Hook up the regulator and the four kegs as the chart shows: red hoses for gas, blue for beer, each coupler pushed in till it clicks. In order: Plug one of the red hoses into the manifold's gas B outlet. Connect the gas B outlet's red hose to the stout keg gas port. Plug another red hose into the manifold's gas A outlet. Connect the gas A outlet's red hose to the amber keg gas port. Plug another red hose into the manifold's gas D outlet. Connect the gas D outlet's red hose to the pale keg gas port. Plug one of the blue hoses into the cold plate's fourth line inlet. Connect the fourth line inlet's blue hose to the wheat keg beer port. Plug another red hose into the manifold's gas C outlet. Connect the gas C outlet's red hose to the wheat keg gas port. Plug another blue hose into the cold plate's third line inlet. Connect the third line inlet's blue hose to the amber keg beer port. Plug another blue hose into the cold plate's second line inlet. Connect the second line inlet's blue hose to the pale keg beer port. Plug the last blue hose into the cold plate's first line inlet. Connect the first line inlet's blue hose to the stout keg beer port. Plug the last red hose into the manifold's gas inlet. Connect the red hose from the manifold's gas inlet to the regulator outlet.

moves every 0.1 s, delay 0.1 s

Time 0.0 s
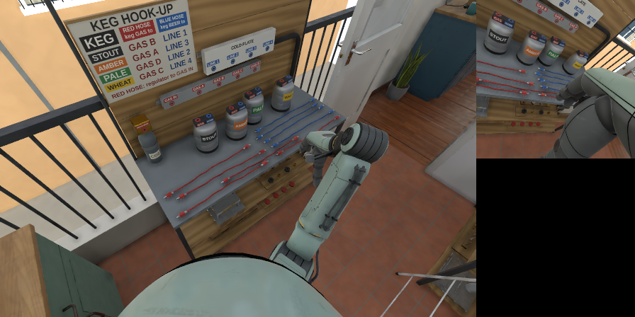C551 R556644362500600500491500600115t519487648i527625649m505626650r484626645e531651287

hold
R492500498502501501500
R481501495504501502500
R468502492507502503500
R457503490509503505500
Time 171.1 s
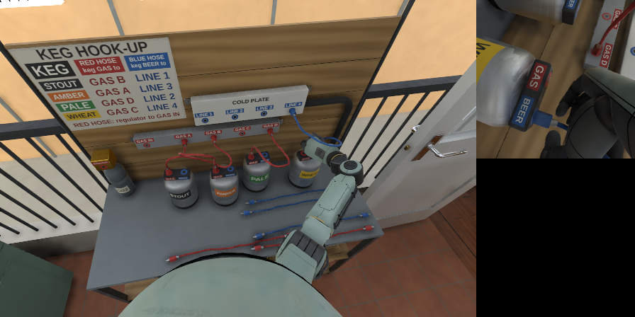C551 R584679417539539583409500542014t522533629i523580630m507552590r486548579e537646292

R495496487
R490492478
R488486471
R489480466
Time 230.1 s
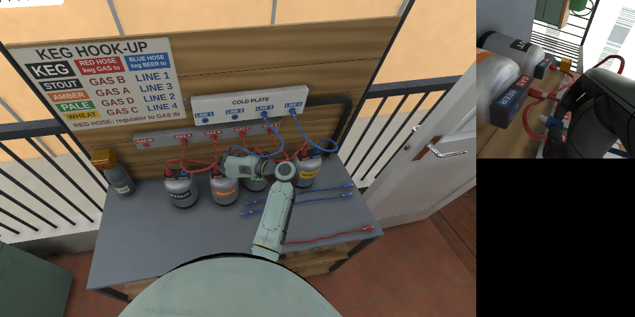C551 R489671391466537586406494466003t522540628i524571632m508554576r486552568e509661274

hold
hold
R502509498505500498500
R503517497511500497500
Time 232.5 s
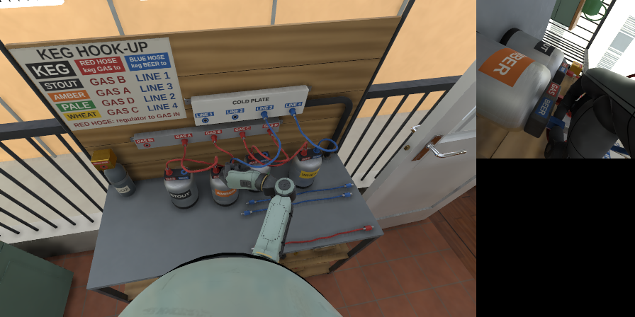C551 R491684390467525591406501466002t520541628i524572632m508554576r486552567e508663270

R500496500500500499500
R500496500
hold
R500497499
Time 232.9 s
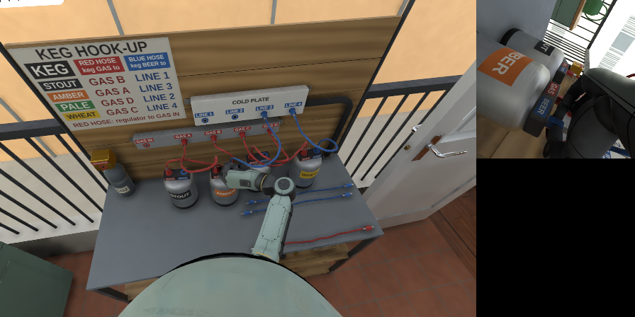C551 R490683390467525591406501466002t522541628i524571632m508554576r486552567e508663269

hold
Rt503516491i503484490
Rt501506497i501494497
Rt500499500i501500500
Ri500501500
Rt499499500i500501500
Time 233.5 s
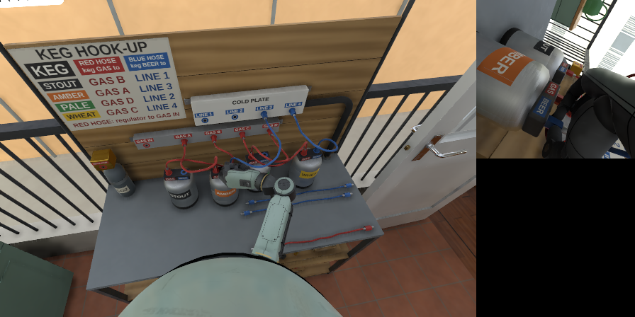C551 R490683390467525591406501466003t523540629i524571632m508554576r486552567e508663269

Rt499499500i499501500
Rt499497500i499503500
Rt500493500i499509499m500499504r500499503
Rt500493501i499509498m500499508r500499506
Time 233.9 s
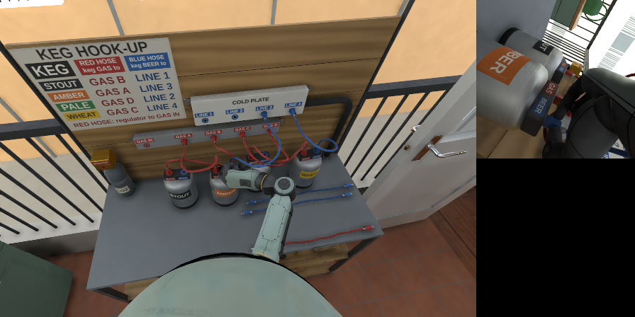C551 R491682390467525591406501466006t522538629i524573632m508554576r486552567e508663269

Rt501496500i500505498m500498509r500499507
Ri500500499m499500507r500499507
Rt500501500m499500506r500499506
Rr500498505
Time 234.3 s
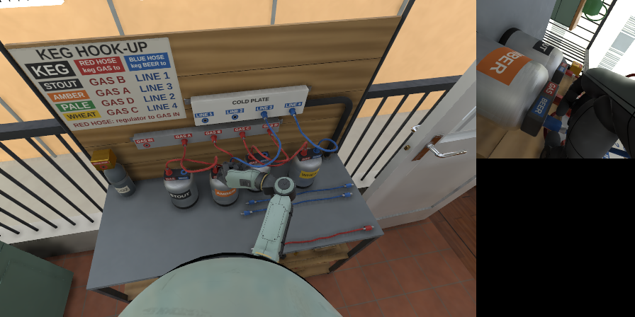C551 R490683390467525591406501466015t523532629i523581630m508552585r486550575e508663269

hold
R500499498
R503497490
R507494480
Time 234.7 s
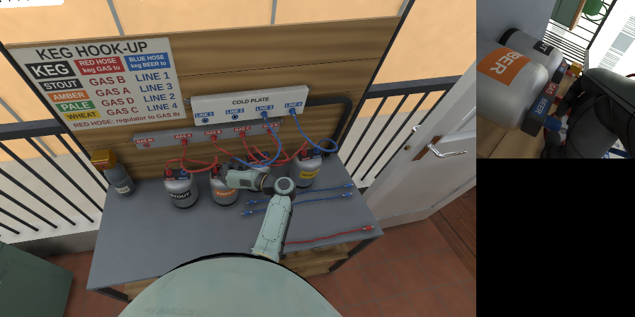C551 R490683390467525591406501466014t522533629i523580630m508552589r486548580e508663269

R510488471
R510482467
R510477465499501501500
R510476464496503503500
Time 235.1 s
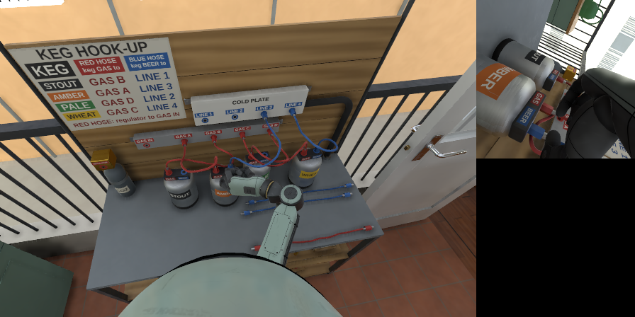C551 R494677378467525591406502466013t522533629i523580630m508552589r486548580e506665260

R509482468492506505500
R507490475488509507500
R506496481486510507500
R505500485487510507500
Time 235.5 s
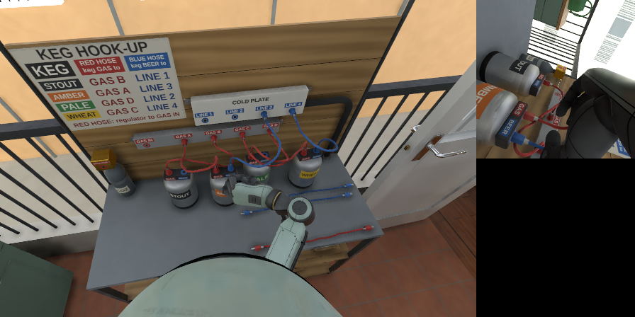C551 R499670364474534590404492475013t522533629i523580630m508552589r486548580e501666249

R504501486487510508500
R504501486486510508500
R505500486487510507500
R505501486487510507500
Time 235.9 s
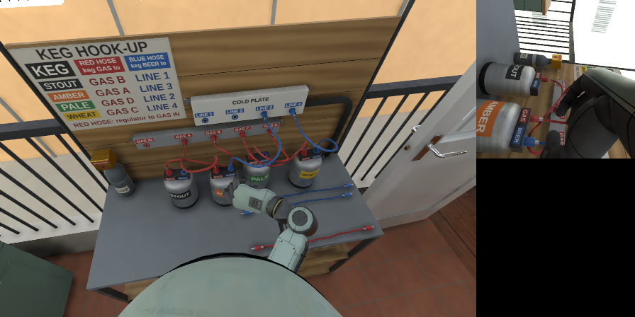C551 R501671357482551584403477494013t522533629i523580630m508552589r486548580e498667243

R505501487486510507500
R505502487486510507500
R505502487487510507500
R505503487487510508500
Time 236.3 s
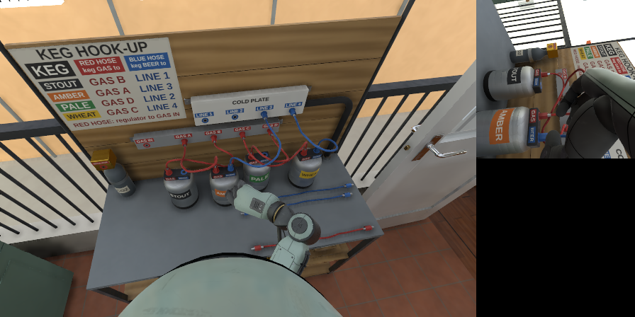C551 R504672350489566574407467515013t522533629i523580630m508552589r486548580e495666239

R506505488486510508500
R506507490486510507500
R506511492487510507500
R507514492487510507500
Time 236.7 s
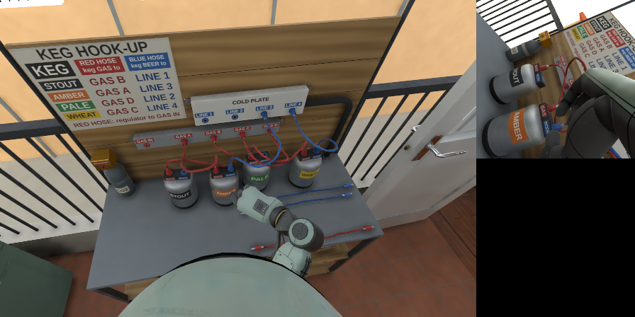C551 R507675344491579560415462536013t522533629i523580630m508552589r486548580e493666237

R507517493486510507500
R507521495486510507500
R508524496486510507500
R509527497486510507500
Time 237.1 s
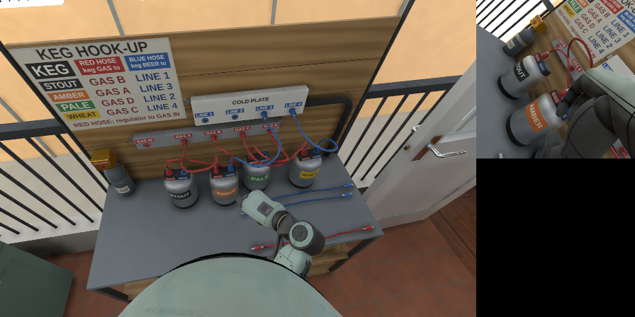C551 R510683341489589544426463557013t522533629i523580630m508552589r486548580e492666236

R509529498487510506500
R509530499487510506500
R508530502486510507500
R508529506486510507500
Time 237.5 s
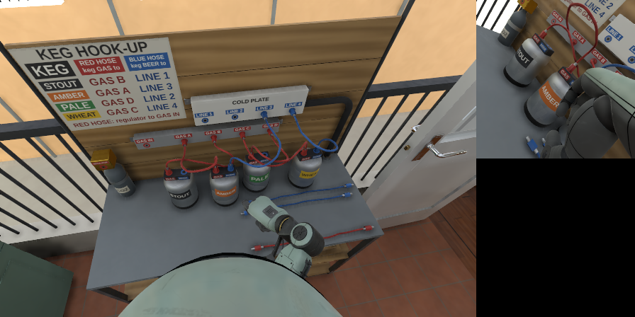C551 R514696339484595526440470574013t522533629i523580630m508552589r486548580e493666237

R507528514487510507500
R505525523487510506500
R502519536488509505500
R500515546490508505500
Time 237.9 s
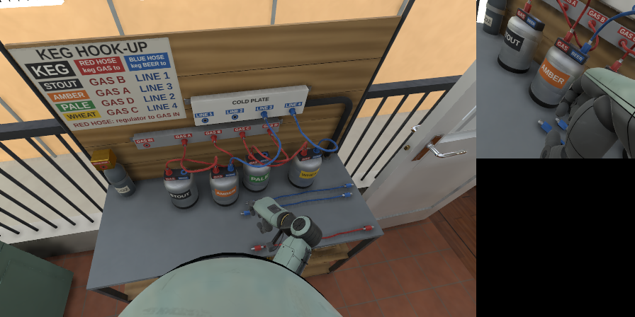C551 R516709344476597508456481588013t522533629i523580630m508552589r486548580e499667245

R499518544493506504500
R498523536495505503500
R499526521
R500524508500501500500
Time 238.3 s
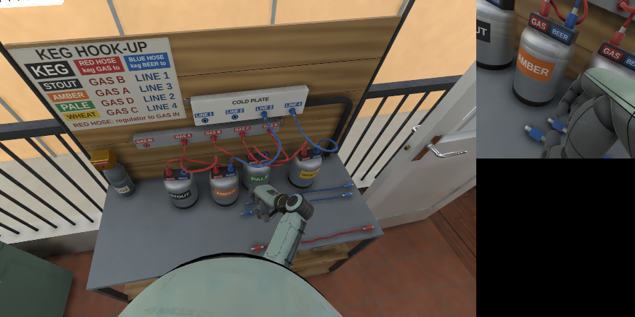C551 R515718362469595498466491593013t522533629i523580630m508552589r486548580e507665261

R500515501
hold
hold
hold
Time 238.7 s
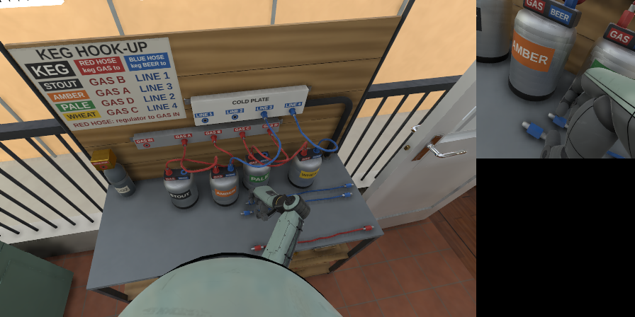C551 R515725364469595497466492594013t522533629i523580630m508552589r486548580e508664263

R494507500500499500500
R489515500500497500500
R487519500500497500500
R488519500501497500500
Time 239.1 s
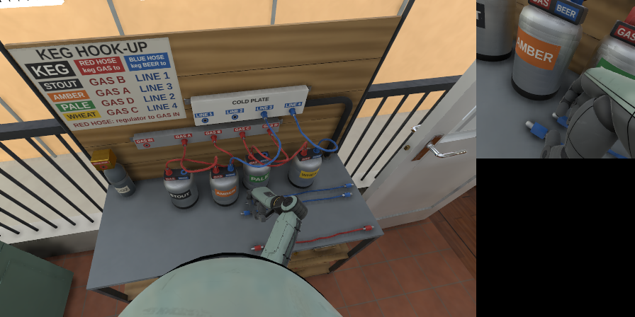C551 R513728364469595497464492593013t522533629i523580630m508552589r486548580e508664264

R491518499
R495515499500499500500
R498513500
R500511500
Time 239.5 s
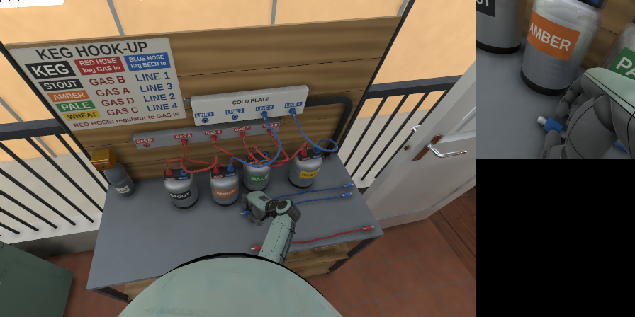C551 R509736364469595496461491592013t522533629i523580630m508552589r486548580e508664265

R500506500
hold
Rt499499500
hold
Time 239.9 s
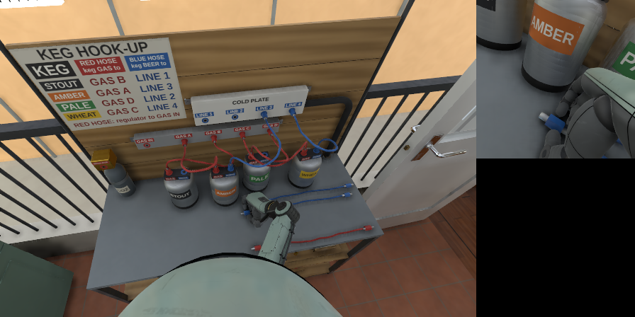C551 R509738365470595497461491592013t523534629i523580630m507552589r486548580e508664266

Rt499500500i500498500
Rt500504500i501495500
hold
R500504500i501495500
